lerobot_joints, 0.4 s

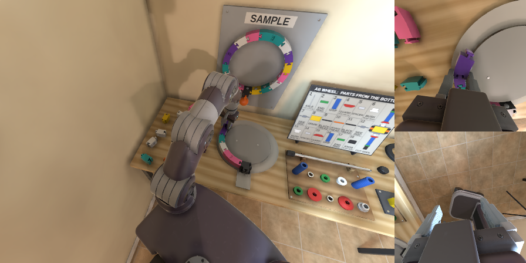R joints 55 12 23 134 1 11 8, 197 -383 835, 0 0 -100, -90 -43 0, 94. L joints 11 46 22 71 0 41 -8, 533 277 790, 0 0 -100, 4 -100 0, 32. Torso joints 629. Base. Head 40 54. Camera -3 46 1496, 45 38 -81, 64 -77 0
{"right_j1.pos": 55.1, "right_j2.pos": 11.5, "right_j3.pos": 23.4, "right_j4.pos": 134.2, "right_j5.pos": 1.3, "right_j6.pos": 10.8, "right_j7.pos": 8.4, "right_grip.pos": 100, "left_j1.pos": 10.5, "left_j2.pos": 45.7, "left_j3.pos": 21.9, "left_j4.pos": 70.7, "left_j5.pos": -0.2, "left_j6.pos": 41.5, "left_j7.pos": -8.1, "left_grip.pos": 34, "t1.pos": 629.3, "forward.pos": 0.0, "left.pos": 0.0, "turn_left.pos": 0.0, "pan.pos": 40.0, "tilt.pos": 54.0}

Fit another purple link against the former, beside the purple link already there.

{"right_j1.pos": 54.9, "right_j2.pos": 11.5, "right_j3.pos": 23.3, "right_j4.pos": 134.1, "right_j5.pos": 1.1, "right_j6.pos": 10.9, "right_j7.pos": 8.7, "right_grip.pos": 100, "left_j1.pos": 10.7, "left_j2.pos": 47.3, "left_j3.pos": 22.5, "left_j4.pos": 70.1, "left_j5.pos": 0.4, "left_j6.pos": 39.6, "left_j7.pos": -8.7, "left_grip.pos": 0, "t1.pos": 628.9, "forward.pos": 0.0, "left.pos": -0.2, "turn_left.pos": 0.0, "pan.pos": 39.8, "tilt.pos": 54.0}
